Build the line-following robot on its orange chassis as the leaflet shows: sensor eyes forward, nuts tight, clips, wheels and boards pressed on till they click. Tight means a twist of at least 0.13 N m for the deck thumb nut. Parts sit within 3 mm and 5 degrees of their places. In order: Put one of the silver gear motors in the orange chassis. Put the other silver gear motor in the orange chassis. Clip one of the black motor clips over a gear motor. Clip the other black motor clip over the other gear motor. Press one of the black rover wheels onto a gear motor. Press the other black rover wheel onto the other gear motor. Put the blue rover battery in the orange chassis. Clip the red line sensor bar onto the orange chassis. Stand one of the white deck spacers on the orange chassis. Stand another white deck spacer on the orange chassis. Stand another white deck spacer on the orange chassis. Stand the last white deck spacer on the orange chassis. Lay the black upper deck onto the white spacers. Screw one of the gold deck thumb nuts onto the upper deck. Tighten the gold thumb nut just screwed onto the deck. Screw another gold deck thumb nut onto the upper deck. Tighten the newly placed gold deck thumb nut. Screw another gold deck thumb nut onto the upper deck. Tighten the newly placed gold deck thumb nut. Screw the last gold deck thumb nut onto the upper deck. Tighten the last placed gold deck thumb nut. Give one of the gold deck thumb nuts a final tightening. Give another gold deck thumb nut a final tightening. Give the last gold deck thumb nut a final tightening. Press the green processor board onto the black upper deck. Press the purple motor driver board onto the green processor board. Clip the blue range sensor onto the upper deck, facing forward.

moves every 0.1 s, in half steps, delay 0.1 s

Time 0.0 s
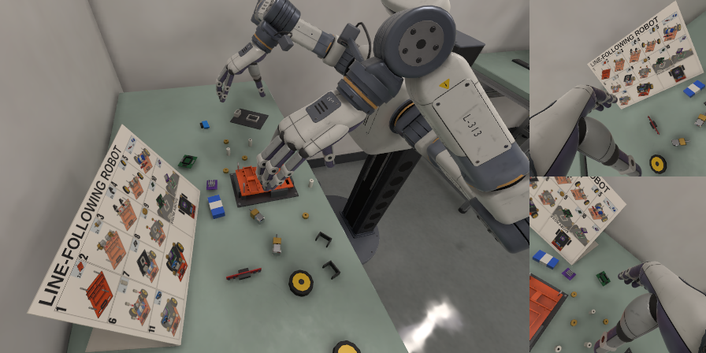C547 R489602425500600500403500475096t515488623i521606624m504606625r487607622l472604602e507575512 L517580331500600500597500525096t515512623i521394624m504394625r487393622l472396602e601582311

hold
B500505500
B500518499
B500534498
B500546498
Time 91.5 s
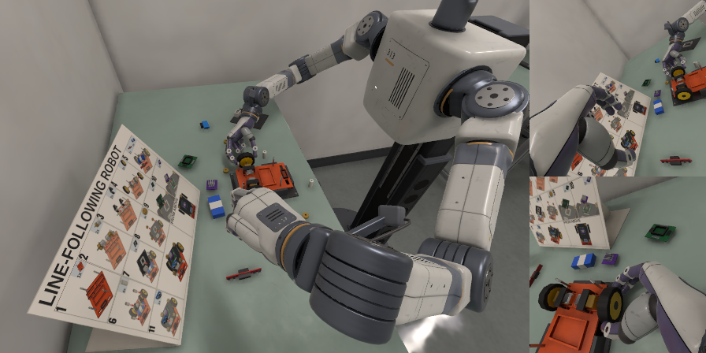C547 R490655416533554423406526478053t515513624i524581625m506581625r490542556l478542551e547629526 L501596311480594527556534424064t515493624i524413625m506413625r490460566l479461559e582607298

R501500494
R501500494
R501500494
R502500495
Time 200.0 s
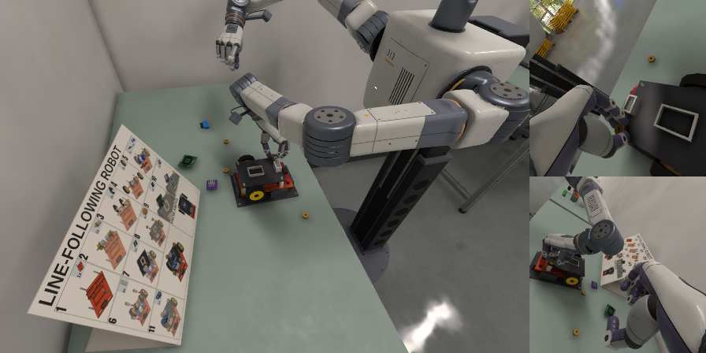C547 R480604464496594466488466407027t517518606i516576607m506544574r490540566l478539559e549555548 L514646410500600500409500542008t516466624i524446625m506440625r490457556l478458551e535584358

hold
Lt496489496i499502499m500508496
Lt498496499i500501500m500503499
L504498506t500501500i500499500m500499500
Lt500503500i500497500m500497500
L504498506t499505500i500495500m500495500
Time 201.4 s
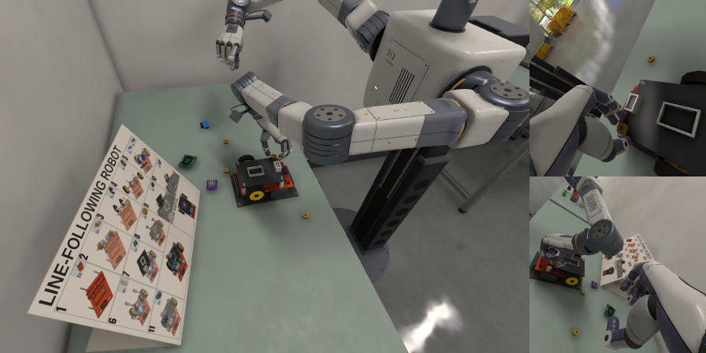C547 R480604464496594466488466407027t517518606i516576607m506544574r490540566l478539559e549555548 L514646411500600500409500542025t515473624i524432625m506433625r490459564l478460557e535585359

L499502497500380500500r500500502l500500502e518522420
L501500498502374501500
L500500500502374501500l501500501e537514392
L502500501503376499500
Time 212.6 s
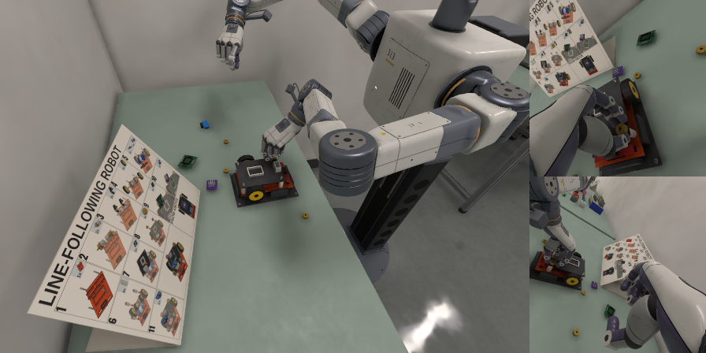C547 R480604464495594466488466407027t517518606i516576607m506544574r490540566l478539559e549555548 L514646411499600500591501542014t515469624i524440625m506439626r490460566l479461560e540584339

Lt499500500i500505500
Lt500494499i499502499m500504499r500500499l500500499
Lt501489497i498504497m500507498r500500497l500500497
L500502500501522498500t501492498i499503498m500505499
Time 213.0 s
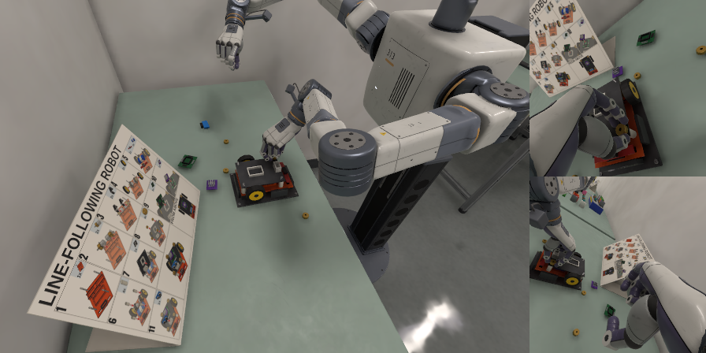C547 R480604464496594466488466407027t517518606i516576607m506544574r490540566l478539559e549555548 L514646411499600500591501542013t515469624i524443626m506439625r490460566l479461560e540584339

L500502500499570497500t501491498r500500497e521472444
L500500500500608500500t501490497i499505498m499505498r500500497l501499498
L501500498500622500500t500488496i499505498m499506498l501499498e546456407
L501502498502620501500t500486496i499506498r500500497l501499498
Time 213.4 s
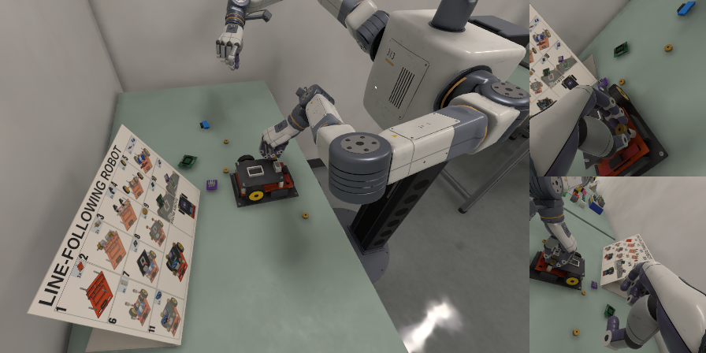C547 R480604464495594466488466407027t517518606i516576607m506544574r490540566l478539559e549555548 L514646411501600499600499501011t516468624i524443625m506440625r490460562l479460556e544580329

L501502498502608501500t499485495i499507498m500507497r500500497l500500498e535452446
Re498492499 L500500500503600499500m500508497l500500498e519430478
L498500499503584499500r500499497l500500498e505422502
L498500499502564501500t499485495l500499498
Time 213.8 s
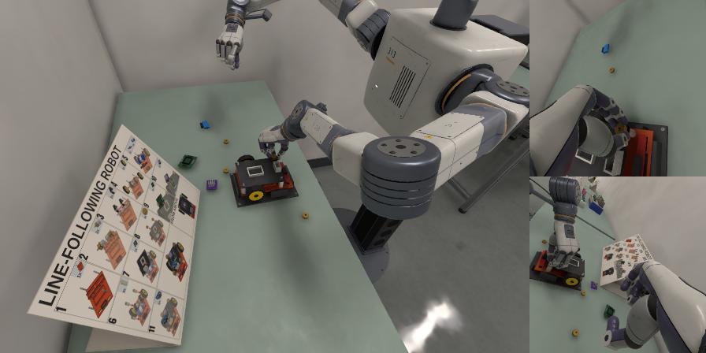C547 R480603464495594466488466407027t517518606i516576607m506544574r490540566l478539559e549554548 L514646411500600499570499429009t517467624i524444625m506441625r490460559l479460554e551568318

L496500500502554501500
L496500500500548500500e499518497
L496500500500550500500t498484495r499498499l500499499e504570480
Re500504500 L496500500500562500500e504612480
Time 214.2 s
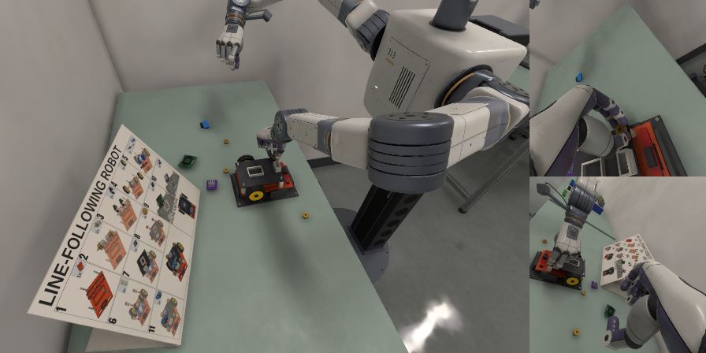C547 R480604464495594466488466407027t517518606i516576607m506544574r490540566l478539559e549555548 L514646411500600499535499406009t517467624i524445625m506441625r490459557l478459552e550562320

L497500501501576498500e502630496
L497502501501584498500e492612523
L497502501501598498500t496484494
L497502503500614500500
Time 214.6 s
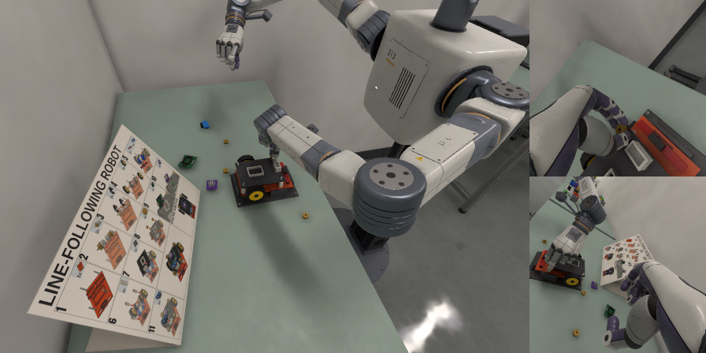C547 R480603464495594466488466407027t517518606i516576607m506544574r490540566l478539559e549555548 L514646410499600500486500401009t517467624i524444625m506441625r490457556l478458551e550585319

L497502503501624498500e449512600
L498500504499626497500
L498500504498626499500e454478613
L499500506498626499500t496485495m500509496
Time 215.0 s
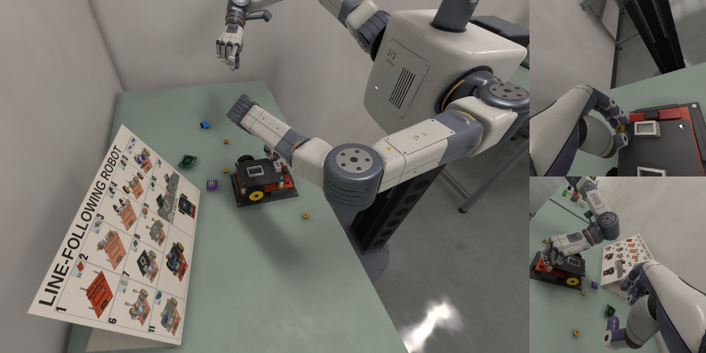C547 R480604464495594466488466407027t517518606i516576607m506544574r490540566l478539559e549555548 L514646410499600501417500445009t517467624i524444625m506441625r490457556l478458551e541589337

L500500504498628499500
L502500505498622499500
L502500505498582499500
hold
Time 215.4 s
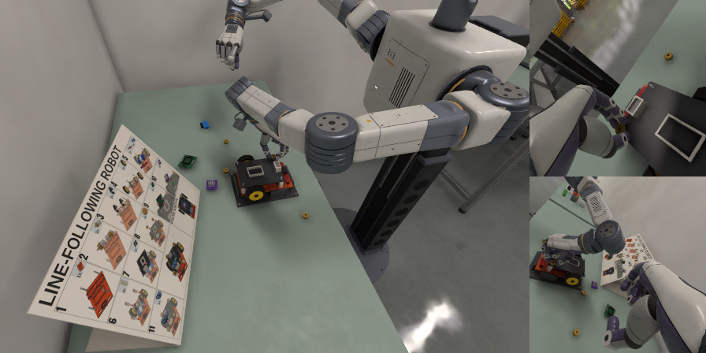C547 R480604464496594466488466407027t517518606i516576607m506544574r490540566l478539559e549555548 L514646410500600501404500529009t517467624i524444625m506441625r490457556l478458551e536586356

Lt495485495
hold
hold
Lt498492498i499503499m500505498
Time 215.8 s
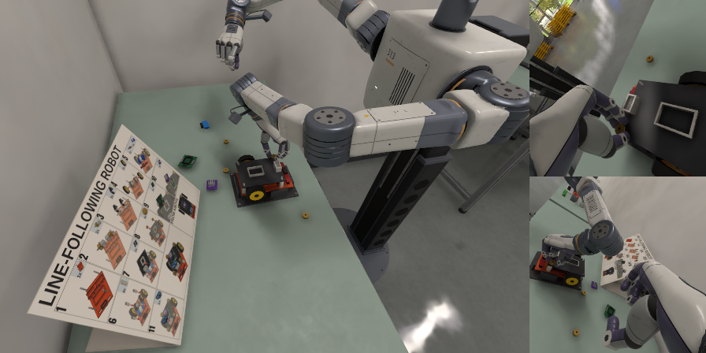C547 R480604464496594466488466407027t517518606i516576607m506544574r490540566l478539559e549555548 L514646410500600501410500543009t516467624i524444625m506440625r490457556l478458551e535585358

Lt500499500i500501500m500501500
Lt501502500i500498500m500498500
L502500505t500504500i500496500m500496500
Lt499506500i500491500m500494500r500501502l500501501
Lt499506500i500491500m500494500r500501504l501502503
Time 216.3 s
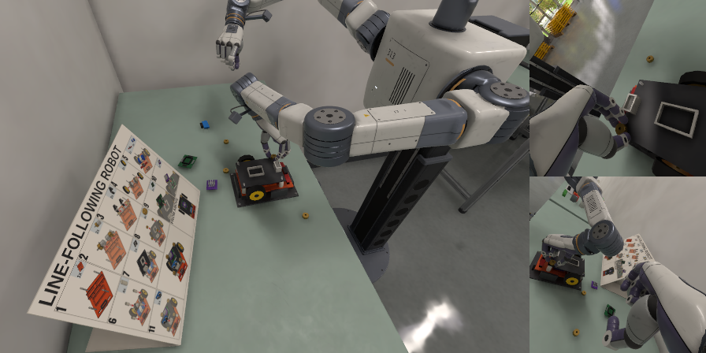C547 R480604464496594466488466407027t517518606i516576607m506544574r490540566l478539559e549555548 L514646410500600501410500543015t517469624i525441625m506438625r490457556l478458551e535585358

Lt499502500i499492500m500497500l501502506
Li499497500r500501506l500501504
Li499500500l500500502
Lr500501505l500500502
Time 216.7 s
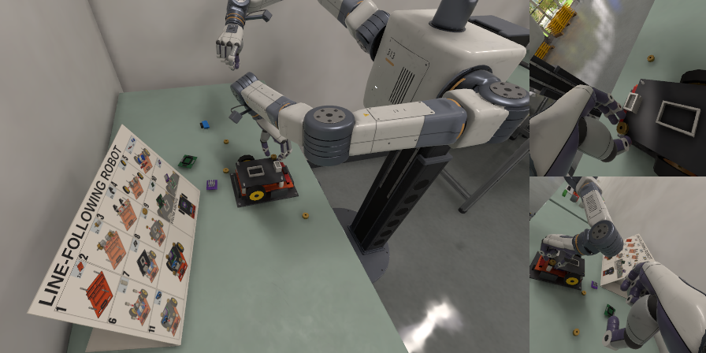C547 R480604464496594466488466407027t517518606i516576607m506544574r490540566l478539559e549555548 L514646411500600501410500543026t515474624i524432625m506433626r490459561l478460556e535585359

L500500500500478500500i500501500r500500502
L500500500500432500500r500500502e505506465
L501500498500394500500l501500501
L499500497500378500500l501500501
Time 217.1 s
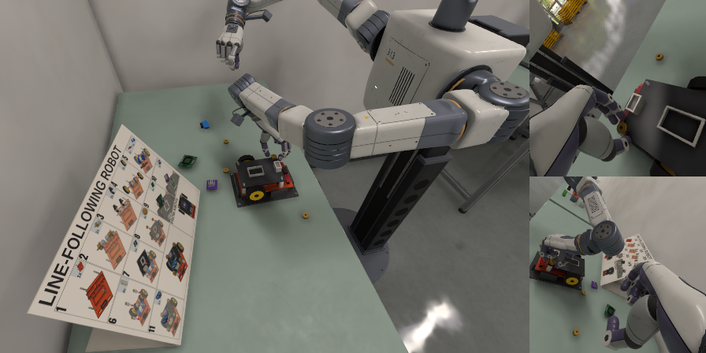C547 R480604464495594466488466407027t517518606i516576607m506544574r490540566l478539559e549555548 L514646411500600500403500524025t515473624i524433625m506433626r490460565l478460558e536586356

L501500498500374500500e529518401
L500500500500374500500l500501501
L500498500502374501500e547502390
L500498500502374501500
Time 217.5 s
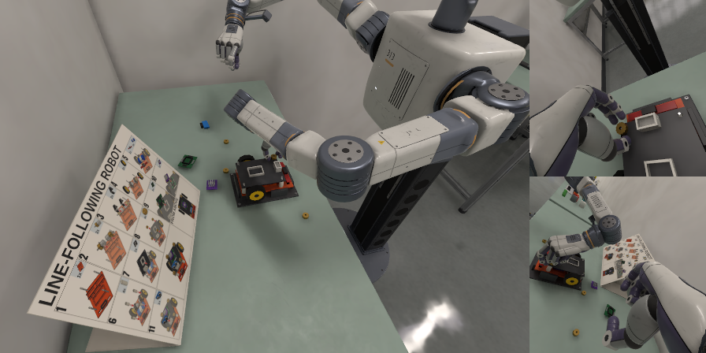C547 R480604464496594466488466407027t517518606i516576607m506544574r490540566l478539559e549555548 L514647410500600499420499440025t515473624i524433625m506433626r490460566l479461559e542589337

L500498500502382501500
L501498503504398502500e536456435
L501498503504412502500e517410462
L499498502502422501500e504382486
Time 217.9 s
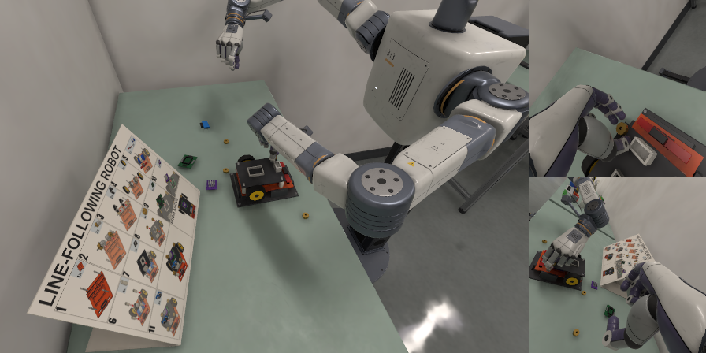C547 R480604464496594466488466407027t517518606i516576607m506544574r490540566l478539559e549555548 L514647411500600499489499401025t515473624i524433625m506433626r490460566l478461559e551586319

Re500498500 L500500500502432501500
L501500498502438501500e504446502
L503502499500442500500e503486499
L500496500500442500500
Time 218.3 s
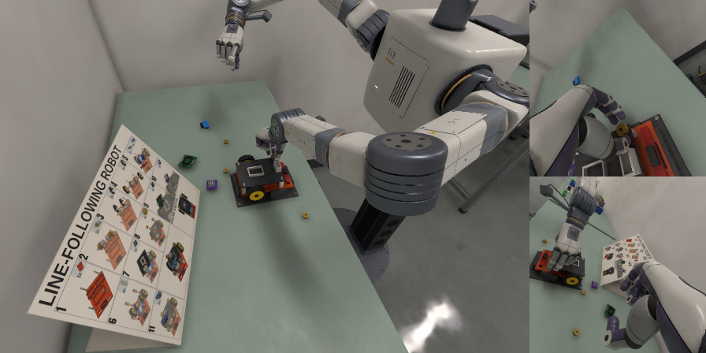C547 R480604464496594466488466407027t517518606i516576607m506544574r490540566l478539559e549555548 L514647411500600500539500408024t515472624i524433625m506433626r490460566l478461559e551568318

L502500501500430500500
L500500500500420500500
L497498501499410502500
L497500501499396502500e466540553
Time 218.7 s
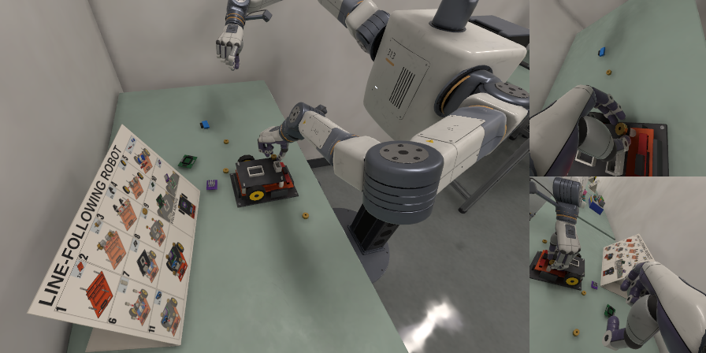C547 R480604464496594466488466407027t517518606i516576607m506544574r490540566l478539559e549555548 L514646410501600500577499437025t515473624i524433625m506433626r490460566l478461559e551573317

L497500501499382502500
L497500501499376502500
L500500500498386499500e459540598
L502500501498428499500
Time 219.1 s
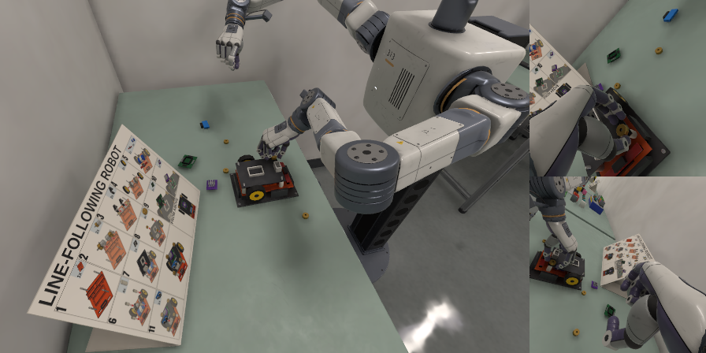C547 R480604464496594466488466407027t517518606i516576607m506544574r490540566l478539559e549555548 L513646410500600501599500511025t515473624i524433625m506433626r490460566l478461559e544583330

L502500501497474501500
hold
L502500496498500499500
Lt500499500m500502500
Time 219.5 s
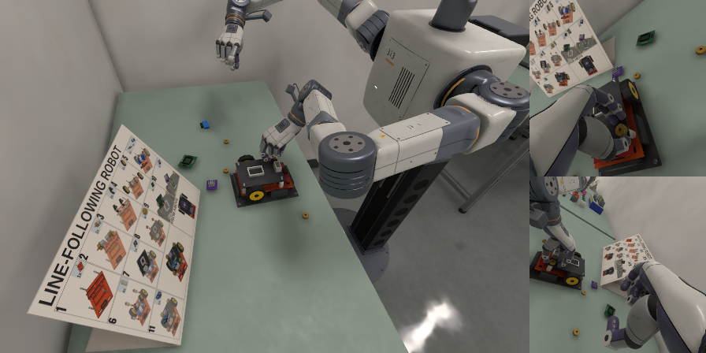C547 R480604464496594466488466407027t517518606i516576607m506544574r490540566l478539559e549555548 L514646411499600500591501542025t515473624i524433625m506433626r490460566l478461559e540586339

Lt500496500i500504500m500505500
Lm500505500
Lt500496500i500504500m500506500
L500500500t500501500i500505500m500506500
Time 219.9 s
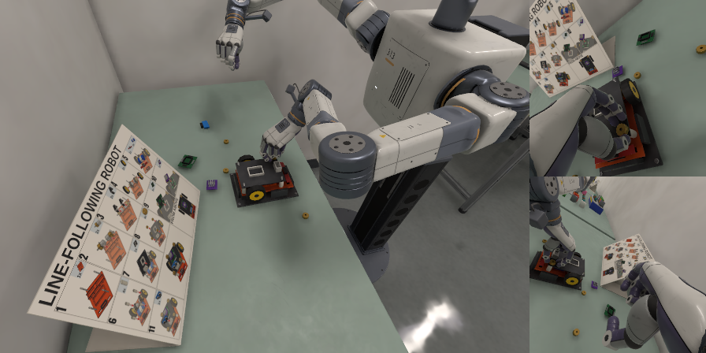C547 R480604464496594466488466407027t517518606i516576607m506544574r490540566l478539559e549555548 L514646410500600500591500541019t515471624i524436625m506437626r490460566l478461559e540585338

Lm500506500
Li500505500m500501499
Li500505500m500500499
Li500505500
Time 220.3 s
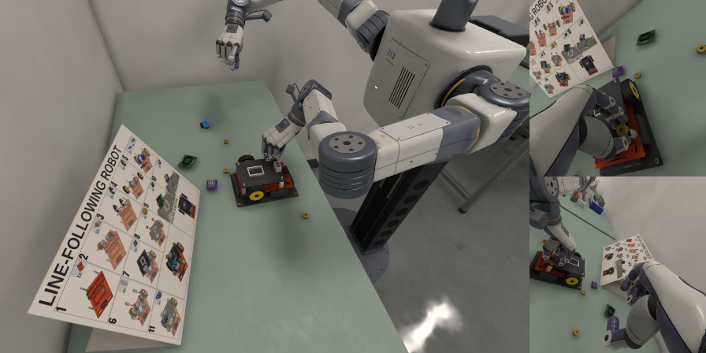C547 R480604464496594466488466407027t517518606i516576607m506544574r490540566l478539559e549555548 L514646410500600500591500541016t515472624i524441625m506441626r490460566l478461559e540585339

Lt500498500i500501500m500501500
Lt500492498i499503498m500504498r500500499l501500499
Lt501486496i498506497m500507497r500500497l501499497
Lt501485496i498507497m499508497
L500500500500530500500r500500497l501500497
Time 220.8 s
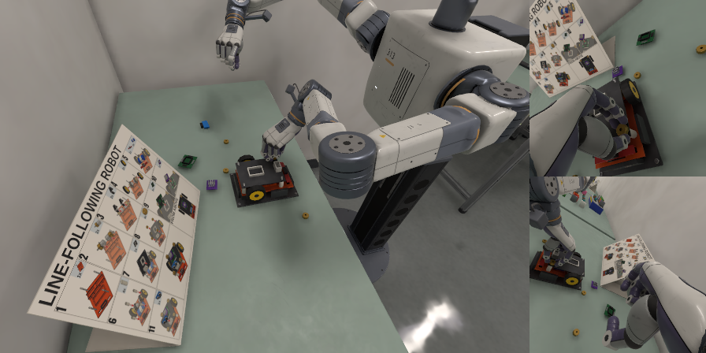C547 R480604464496594466488466407027t517518606i516576607m506544574r490540566l478539559e549555548 L514646410500600500591500541012t515470624i524443625m507441625r490460565l479461558e540585339

L500502500501578498500r500500497l501500498e525470434
L500502500501612498500t500489497i499506498m500506497l500500498
L503500499500624500500t500487496i499506498r500500497l500500498e549458406
L501500498502616501500t500485496i499507498m500507497l500500498
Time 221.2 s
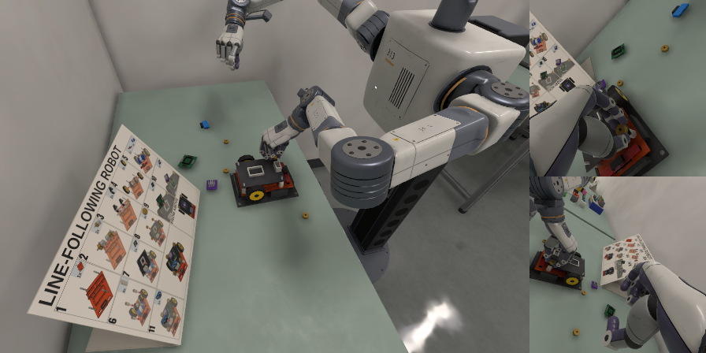C547 R480604464495594466488466407027t517518606i516576607m506544574r490540566l478539559e549555548 L514646411501600499600499497011t516469624i523443625m506442625r490460561l479460555e545581328

Re500500500 L500502500502602501500t500484495i499508497r500499497l500499498e533454451
L502502501502590501500m500508497l500499498e516432479
L500500500501576498500r500499498
L498500499501564498500
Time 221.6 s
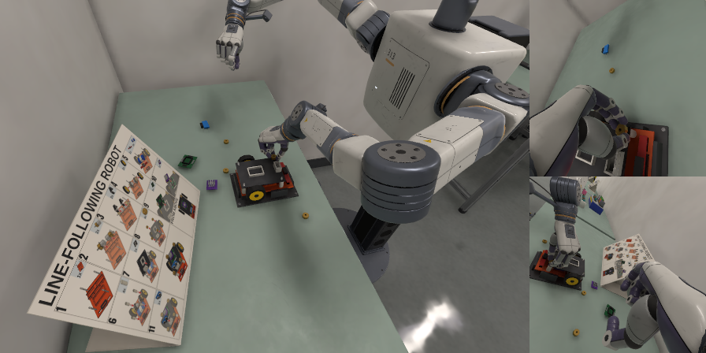C547 R480604464495594466488466407027t517518606i516576607m506544574r490540566l478539559e549555548 L514646411500600499571500429011t515469624i524444625m506442625r490459558l478460552e551570318

L498500499502556501500r500499498l500499499e499476508
L498500499502552501500e503526493
L496500498500554500500e505572483
Re500504500 L498502499501564498500e504608486
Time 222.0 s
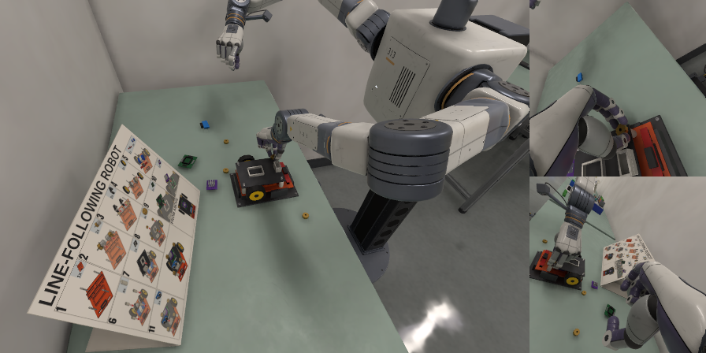C547 R480604464495594466488466407027t517518606i516576607m506544574r490540566l478539559e549555548 L514646411499600499535500406011t515469624i524444625m506442625r490458556l478459551e551565319

L500500500501574498500e498616505
L500502500501582498500e490604526
L500502500500598500500
L498502499500614500500
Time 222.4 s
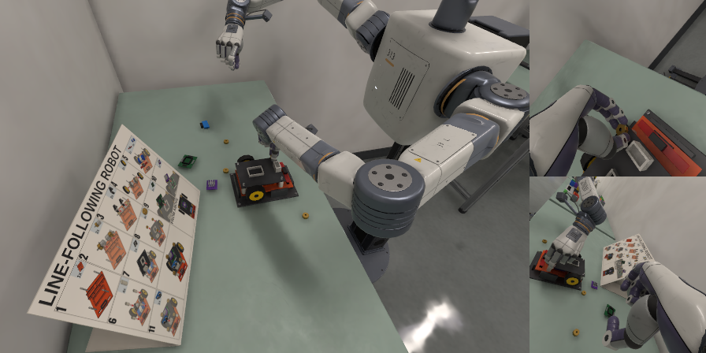C547 R480604464496594466488466407027t517518606i516576607m506544574r490540566l478539559e549555548 L514646411500600500485500401011t516469624i524444625m506442625r490458556l478459551e550586319

L500502500498624499500
L499502502498626499500e449492611
L499502502498626499500e455476611
L499500502498626499500e462470610
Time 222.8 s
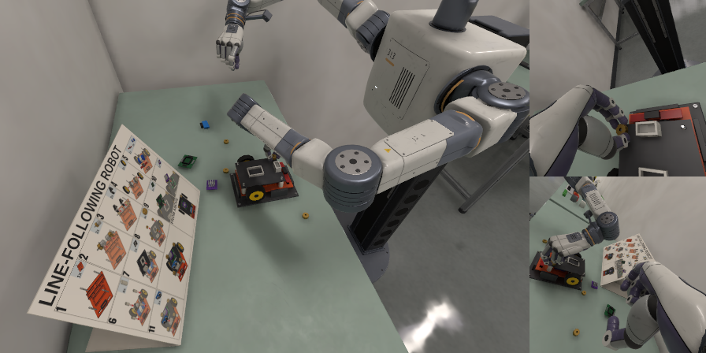C547 R480604464496594466488466407027t517518606i516576607m506544574r490540566l478539559e549555548 L514646410499600501417500445011t516469624i524443625m506442625r490458556l478459551e542590337

L499500502498626499500
L499500502497622501500
L499500502497580501500t498484495i498507498m499508496r499499500
L501500503496534500500
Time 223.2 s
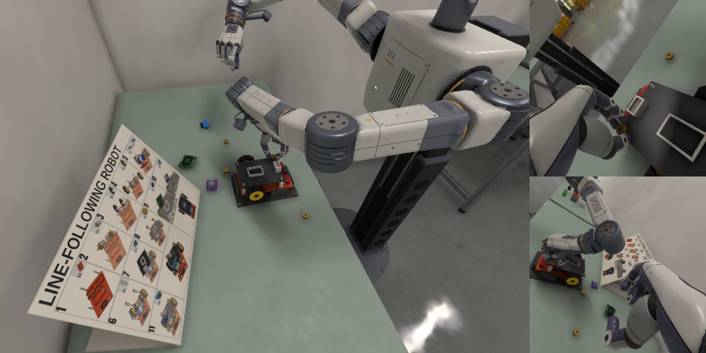C547 R480604464496594466488466407027t517518606i516576607m506544574r490540566l478539559e549555548 L514646410500600502404500530011t516469624i524443625m506442625r490458556l478459551e536585356

hold
hold
hold
Lt499491498i499504499m500505498
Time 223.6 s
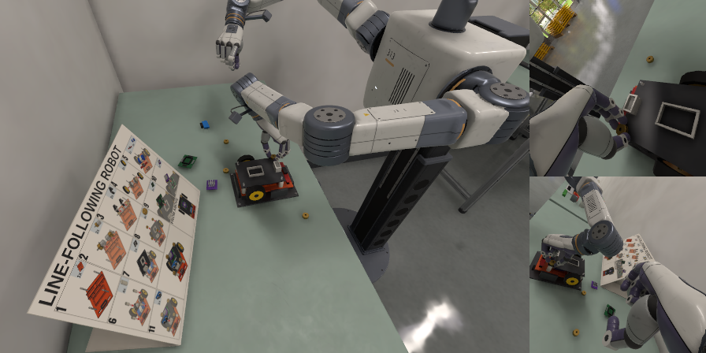C547 R480604464496594466488466407027t517518606i516576607m506544574r490540566l478539559e549555548 L514646410500600500410500543011t516469624i523443625m506442625r489457556l478459551e535585359

L501500503500500500500t500499500i500501500m500501500
Lt500502500i500498500m500498500
L499500502t500504500i500496500m500496500
L499500502t499505500i500491500m500492500r500501502l500501501
Lt499505500i500491499l500501504
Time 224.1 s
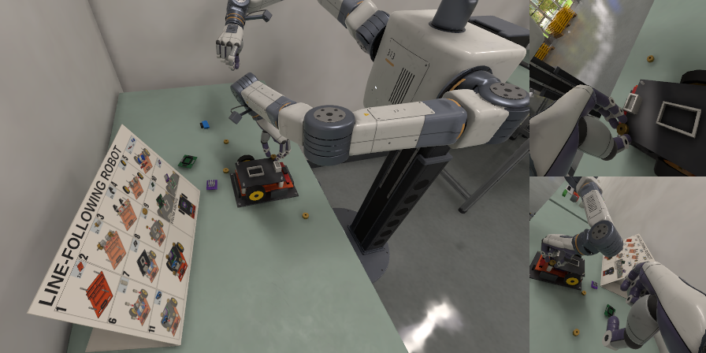C547 R480604464496594466488466407027t517518606i516576607m506544574r490540566l478539559e549555548 L514646410501600501410500544018t516472624i524439626m506439625r489457556l478459551e535585359

Lt499500500i500495500r500502506l500501503
Li500499500r500501504l501501505
Ll501500503
Lr500500502l500500503
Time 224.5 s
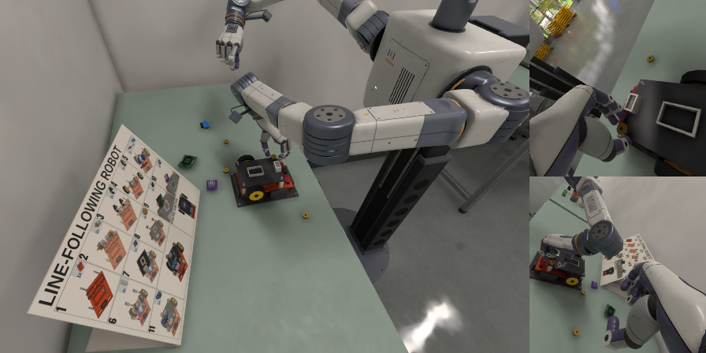C547 R480604464496594466488466407027t517518606i516576607m506544574r490540566l478539559e549555548 L514646410500600500410500543025t515474624i524433626m506433625r490459562l478460556e535585359

L500500500500478500500l500500502
L500500500499430502500m501500500r500500502
L500502500500392500500r500500502l501500501e514522434
L501502498500376500500l501500501
